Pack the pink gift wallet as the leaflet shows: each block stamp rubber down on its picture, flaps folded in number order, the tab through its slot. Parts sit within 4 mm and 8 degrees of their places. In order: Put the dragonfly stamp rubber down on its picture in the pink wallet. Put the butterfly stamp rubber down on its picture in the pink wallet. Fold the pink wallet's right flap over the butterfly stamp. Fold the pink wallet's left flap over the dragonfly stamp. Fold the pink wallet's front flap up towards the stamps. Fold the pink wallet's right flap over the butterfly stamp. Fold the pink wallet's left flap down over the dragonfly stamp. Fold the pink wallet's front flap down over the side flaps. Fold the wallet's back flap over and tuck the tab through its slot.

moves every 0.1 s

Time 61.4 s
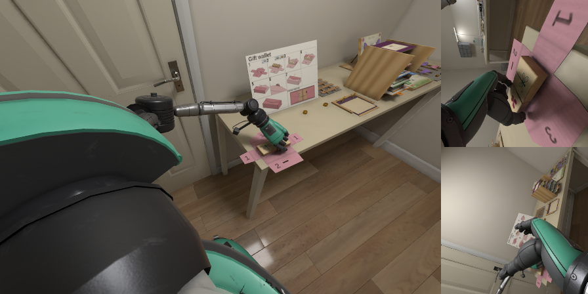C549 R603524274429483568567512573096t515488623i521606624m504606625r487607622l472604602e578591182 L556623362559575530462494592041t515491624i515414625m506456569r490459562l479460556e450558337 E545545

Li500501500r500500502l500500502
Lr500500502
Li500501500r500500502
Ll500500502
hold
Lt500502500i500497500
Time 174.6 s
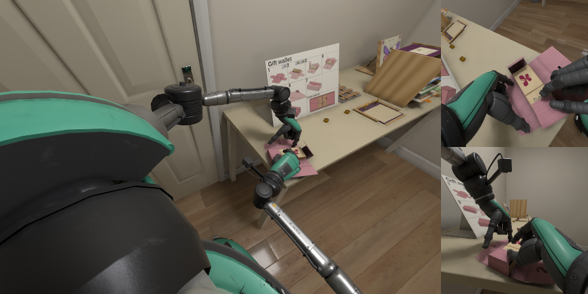C549 R550617339521558579580444519006t515532624i516562625m506544575r491540566l478539560e561594223 L559620357476595479403476501068t515513623i515403626m507457575r490460566l479461560e471553339 E545545

Li500498499
hold
R500501500 Li500497499
R499496499t494494501
R496489499e503498502
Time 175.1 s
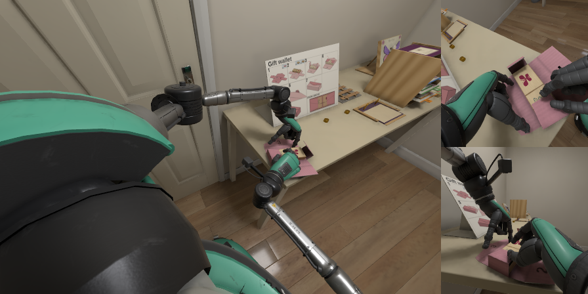C549 R550617339521558579580444519007t514531624i516562625m506544575r491540566l478539560e561594223 L559620357476595479403476501068t515513623i515402626m507457575r490460566l479461560e471553339 E545545

R493482499499500499500t497495501 Li500498499
R490477501498498498500t502500501
R489474502495494495500t505504500
R485475503492491491500t505505499 Li500499500
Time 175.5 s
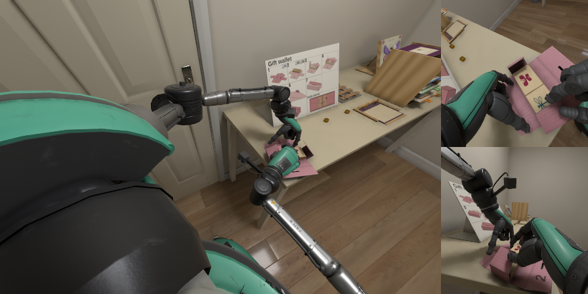C549 R547610338521559578579443522012t511526625i516562625m506544575r491540566l478539560e562592224 L559620357476595479403476501068t515513623i516402625m507457575r490460566l479461560e471553338 E545545

R480484503491490489500t503504499
R475493504491489490500e503493509 Li500501501
R471498504491490491500e500494510
R470502504493491492500 Li500502500
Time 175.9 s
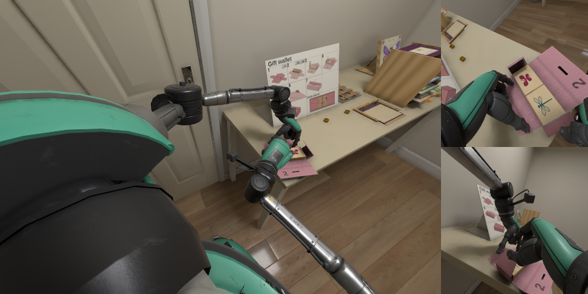C549 R538604340519566573566437540007t515531624i516562625m506544575r491540566l478539560e564590227 L559620357476595479403476501068t515513623i516403626m507457575r490460566l479461560e471553339 E545545

R473510503495494494500
R480518503497496497500
R488525503498498498500
R495527503
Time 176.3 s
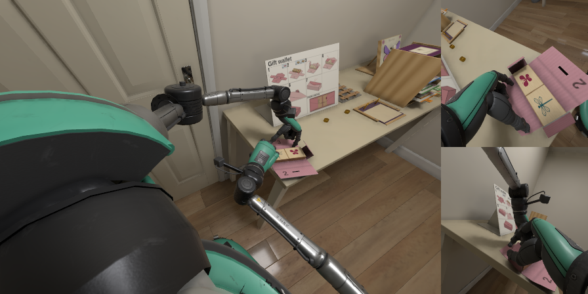C549 R528611341518569570558435550007t515531624i516562625m506544575r491540566l478539560e559590229 L559620357476595479403476501068t515513623i516403625m507457575r490460566l479461560e471553338 E545545

R502526503 Li499503501
R507521503e500500500
R512513503e505498500 Li499504501
R515506503e509497499 Li500504501
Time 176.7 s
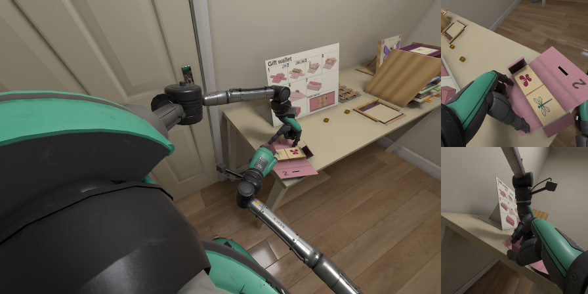C549 R530619342519569570557435550007t515531624i516562625m506544575r491540566l478539560e558591229 L559620357476595479403476501067t515513623i515403626m507457575r490460566l479461560e471553338 E545545

R517502502 Li500504501
R518501502 Li500504501
R516500502
R513500501
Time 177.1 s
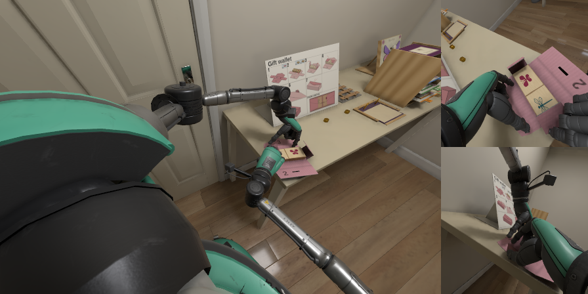C549 R536620343519569570557435550007t515531624i516562625m506544575r491540566l478539560e562590228 L559620357476595479403476501067t515513623i515404626m507457575r490460566l479461560e471553338 E545545

R510499501
R507499501 Li500503500
R506499501
R505500501 Li500502500
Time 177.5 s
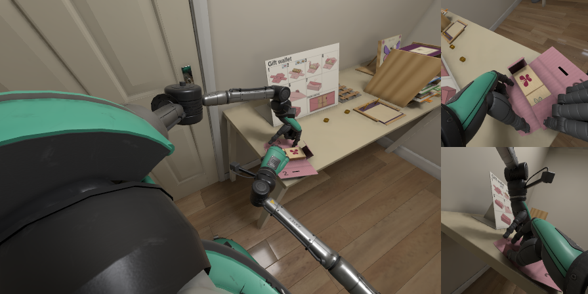C549 R540619343518570569557435550007t515531624i516562625m506544575r491540566l478539560e564589227 L559620357476595479403476501067t515513623i515404626m507457575r490460566l479461560e471553338 E545545

R504500501
R503500500 Li500503501
Rt500501500
Li500504501
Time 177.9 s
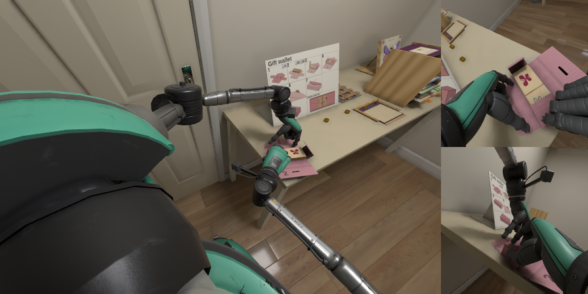C549 R541619343518570569557435550007t515531624i516562625m506544575r491540566l478539560e565589227 L559620357476595479403476501067t515513623i515404626m507457575r490460566l479461560e471553338 E545545

hold
hold
hold
Rt499502500
Li500503501
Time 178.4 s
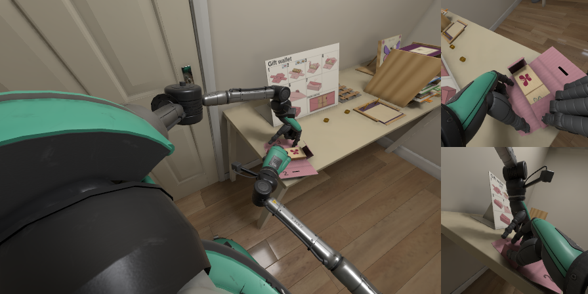C549 R541619343519569569557435550007t515531625i516562625m506544575r491540566l478539560e564589227 L559620357476595479403476501067t515513623i515404626m507457575r490460566l479461560e471553338 E545545

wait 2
Rt499502499 Li500502500
Li500501500
hold
Li501500500
Li500500499
